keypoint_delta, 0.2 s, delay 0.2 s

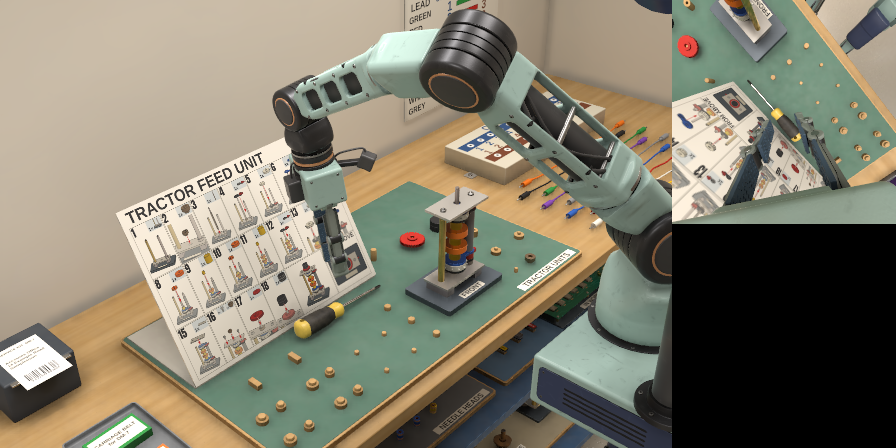R -33 797 1218, 13 99 3, 32 -1 -95, 40. Base. Camera 1748, -2 52 86, 100 4 0

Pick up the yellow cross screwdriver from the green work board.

R469565479475499504520500531
